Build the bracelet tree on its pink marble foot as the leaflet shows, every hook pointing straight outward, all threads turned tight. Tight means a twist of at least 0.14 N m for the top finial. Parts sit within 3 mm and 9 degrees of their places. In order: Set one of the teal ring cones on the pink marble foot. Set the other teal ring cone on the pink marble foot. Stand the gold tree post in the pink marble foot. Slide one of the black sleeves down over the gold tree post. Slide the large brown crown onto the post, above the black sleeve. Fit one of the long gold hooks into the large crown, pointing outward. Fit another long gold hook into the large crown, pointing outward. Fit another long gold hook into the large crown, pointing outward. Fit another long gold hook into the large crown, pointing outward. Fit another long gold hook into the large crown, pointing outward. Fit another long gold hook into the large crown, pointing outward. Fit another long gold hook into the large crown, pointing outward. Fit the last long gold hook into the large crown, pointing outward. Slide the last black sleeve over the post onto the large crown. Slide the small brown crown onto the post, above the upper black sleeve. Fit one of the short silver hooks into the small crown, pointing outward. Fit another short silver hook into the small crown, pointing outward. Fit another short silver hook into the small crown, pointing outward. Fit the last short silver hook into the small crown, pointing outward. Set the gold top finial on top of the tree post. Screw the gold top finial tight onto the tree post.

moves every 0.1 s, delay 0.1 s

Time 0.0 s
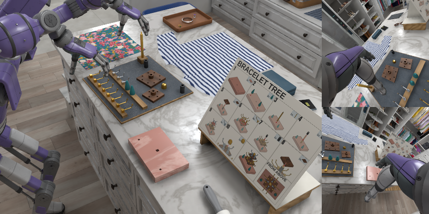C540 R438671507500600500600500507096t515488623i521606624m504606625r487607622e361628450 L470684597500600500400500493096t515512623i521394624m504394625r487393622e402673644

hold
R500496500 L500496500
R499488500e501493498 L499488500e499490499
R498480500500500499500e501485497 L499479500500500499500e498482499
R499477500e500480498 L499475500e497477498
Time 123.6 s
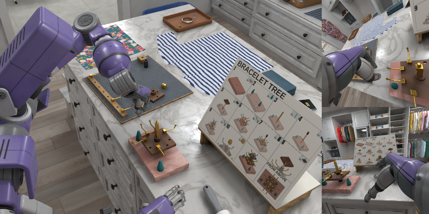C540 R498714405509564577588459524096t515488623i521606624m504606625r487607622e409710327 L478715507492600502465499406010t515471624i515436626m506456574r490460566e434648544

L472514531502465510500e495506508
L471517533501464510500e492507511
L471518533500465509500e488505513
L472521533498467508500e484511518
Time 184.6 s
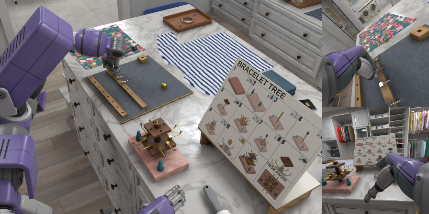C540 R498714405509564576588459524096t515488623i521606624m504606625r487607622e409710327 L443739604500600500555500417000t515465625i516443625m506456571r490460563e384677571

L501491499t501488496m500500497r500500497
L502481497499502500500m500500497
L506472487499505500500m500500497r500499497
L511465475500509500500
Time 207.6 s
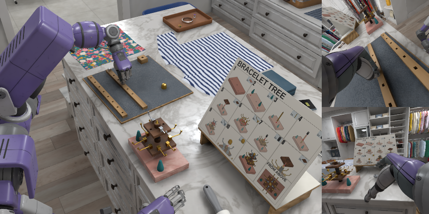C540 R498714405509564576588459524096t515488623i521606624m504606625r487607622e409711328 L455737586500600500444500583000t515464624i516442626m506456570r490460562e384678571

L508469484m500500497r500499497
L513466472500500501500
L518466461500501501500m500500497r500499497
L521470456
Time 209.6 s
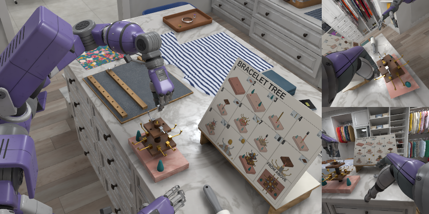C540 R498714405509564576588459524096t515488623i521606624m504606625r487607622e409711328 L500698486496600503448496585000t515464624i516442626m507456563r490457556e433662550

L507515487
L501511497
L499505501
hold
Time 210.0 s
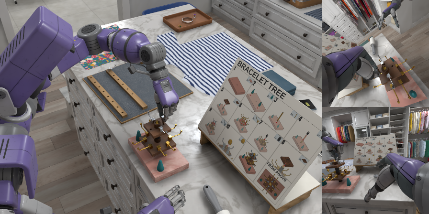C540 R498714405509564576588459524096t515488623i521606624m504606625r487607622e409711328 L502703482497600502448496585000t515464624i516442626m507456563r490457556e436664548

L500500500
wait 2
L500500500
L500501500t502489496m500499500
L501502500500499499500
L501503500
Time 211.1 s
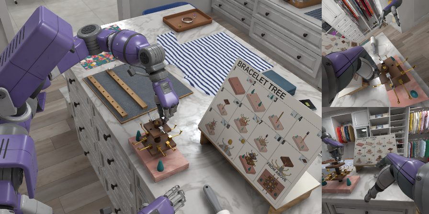C540 R498714405509564577588459524096t515488623i521606624m504606625r487607622e409711328 L502705482498600503447496585001t515464624i516442626m507455563r490457556e435664549

L500503500
L500503500
L500504500
L500504500500501500500
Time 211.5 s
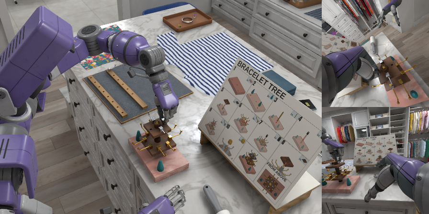C540 R498714405509564576588459524096t515488623i521606624m504606625r487607622e409711328 L502706482498600503447496585001t515464624i516442626m507455563r490457556e435665549

L500503500
L500502499
hold
hold
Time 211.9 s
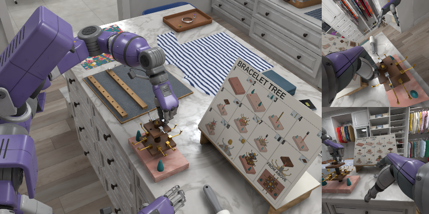C540 R498714405509564576588459524096t515488623i521606624m504606625r487607622e409711328 L502707482498600503448496585001t515464624i516442626m507455563r490457556e436666549

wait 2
Lt501494498i501506498
Lt499500500i500501500
Lt500501500i500499500
Lt500501500i500498500
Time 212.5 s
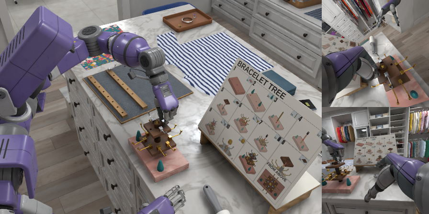C540 R498714405509564576588459524096t515488623i521606624m504606625r487607622e409711328 L502707482498600503447496585003t515466624i516441626m507455563r490457556e436666549

Lt501502500i500498500
Lt500503500i499497500
Lt500505500i499495500m500502503r500501504
Lt500503500m500501503r500501505
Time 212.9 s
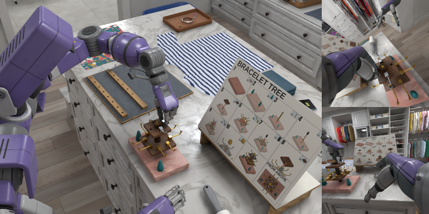C540 R498714405509564576588459524096t515488623i521606624m504606625r487607622e409711328 L502707482498600503447496585007t515469624i516438626m507455563r490457556e436666549

Lm500501507r500501505
Lm500500505r500501505
L500499500i500500499r500501505
L500498500m500500502
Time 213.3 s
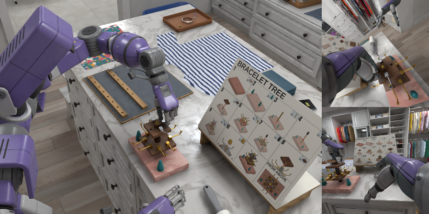C540 R498714405509564576588459524096t515488623i521606624m504606625r487607622e409711328 L502707482498600503447496585010t515471624i515435626m507456570r490459563e436666549

L500494500m500500502
L500489500m500500502e498492500
L496484507500496500500m499500502
L488479520500488500500m499500502
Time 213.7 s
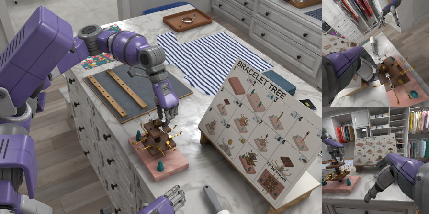C540 R498714405509564576588459524096t515488623i521606624m504606625r487607622e409710328 L502704482498600503447496585010t515471624i515435625m507456572r490460566e434663549

L480482534500480500500m500500502
L474489545500475500500
L470496551500471500500e449499529
L470501551500468500500
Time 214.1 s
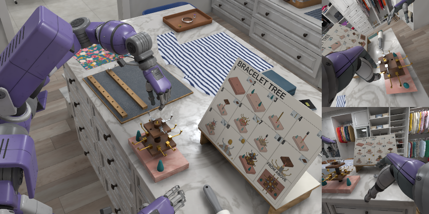C540 R498714405509564577588459524096t515488623i521606624m504606625r487607622e409711328 L493697498498600502423497564010t515471624i515435625m506457574r490460566e416661561

L471503550500466500500
L472505548500466500500
L473506546500466500500
L474508544500466501500
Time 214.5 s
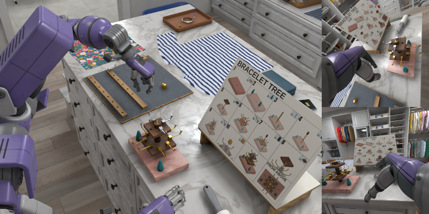C540 R498714405509564577588459524096t515488623i521606624m504606625r487607622e409711328 L480699520498600500402498518010t515471624i515435625m507457574r490460566e396666569

L475508544500465501500
L476508544501465500500
L476509544501465500500
L476510542500465500500
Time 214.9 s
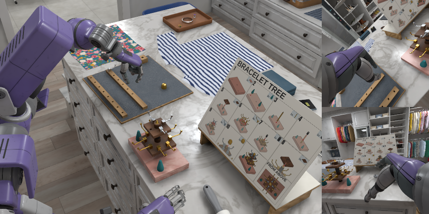C540 R498714405509564577588459524096t515488623i521606624m504606625r487607622e409711328 L469703540498600499406498466010t515471624i515435625m507457574r490460566e383672570

L477510542501465501500
L477510541501466501500
L477511541501466500500
L477513543501465500500
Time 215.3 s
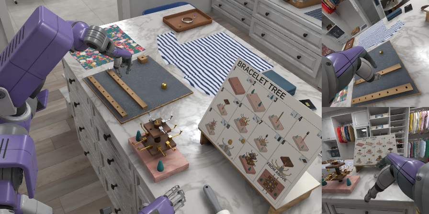C540 R498714405509564577588459524096t515488623i521606624m504606625r487607622e409711328 L459707558499600498436498424010t515471624i515435625m507457574r490460566e375675570

L476514545501465501500
L476514544501466501500e493506499
L476516546501465501500e496506498
L476517547501466501500e497504498
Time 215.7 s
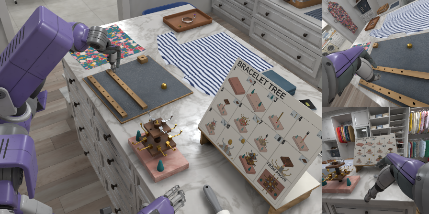C540 R498715405509564576588459524096t515488623i521606624m504606625r487607622e409711328 L449713577500600499483499401010t515471624i515435625m507457574r490460566e371678570

L475519549501466500500e498501499
L476521550501468500500e501501499
L478524548501471501500
L482526543501475501500
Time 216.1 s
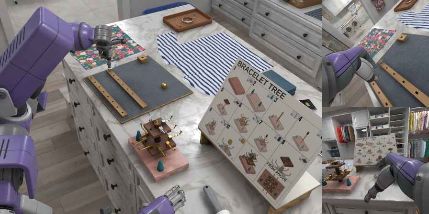C540 R498714405509564576588459524096t515488623i521606624m504606625r487607622e409711328 L438722599500600500533499405010t515471624i515435625m507457574r490460566e371678570

L489523532500482500500
L496519519500489500500
L500512509501494500500
L501505503
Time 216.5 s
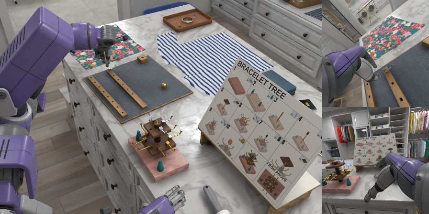C540 R498714405509564576588459524096t515488623i521606624m504606625r487607622e409711328 L434731611500600500555500416010t515471624i515435625m507457574r490460566e375678570

hold
hold
hold
hold
L503504500
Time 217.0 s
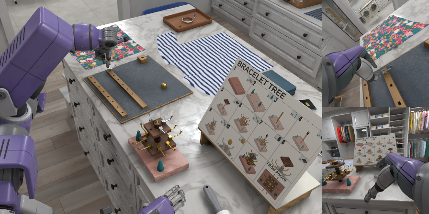C540 R498714405509564576588459524096t515488623i521606624m504606625r487607622e409711328 L434731611500600500555500417010t515471624i515435625m507457574r490460566e375678570

L505509501
L506513502
L506514503
L505512503
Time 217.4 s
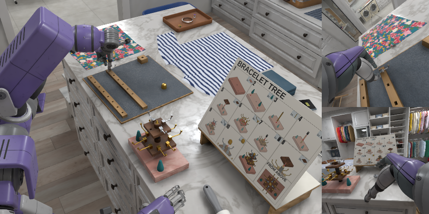C540 R498714405509564576588459524096t515488623i521606624m504606625r487607622e409711328 L436736612500600500555500417010t515471624i515435625m507457574r490460566e378678571

L503508502
L501504501
hold
hold
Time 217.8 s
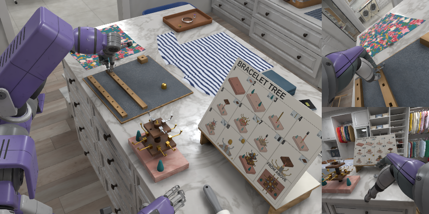C540 R498714405509564576588459524096t515488623i521606624m504606625r487607622e409711328 L437739613500600500555500417010t515471624i515435625m507457574r490460566e380678571

hold
Lt500495500i500504500
hold
Li500504500
Lt500496500i501504500
Lt500496500i501504500
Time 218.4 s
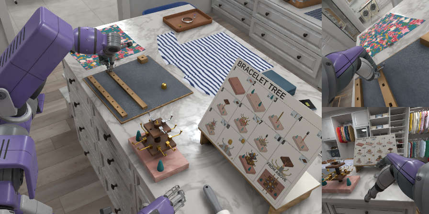C540 R498714405509564576588459524096t515488623i521606624m504606625r487607622e409711328 L437739613500600500555500417003t515466624i515439625m507457574r490460566e380678571

Lt499496500i500504500
Lt500498499i500503499
Lt501493497i501507497m500500498r500500498
Lt502489496i502510496m500500497r500500497
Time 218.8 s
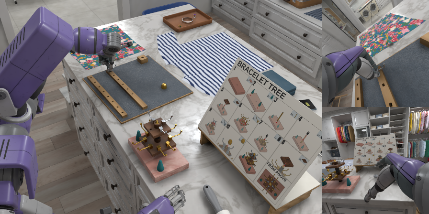C540 R498714405509564576588459524096t515488623i521606624m504606625r487607622e409711328 L437739613500600500555500417001t515465625i516441625m507457574r490460566e380678571

Lm500500497
L500495500500501500500t501490497m500500497r500500497
L500486500500502500500m500500497r500500497
L502474495500506500500m500500497
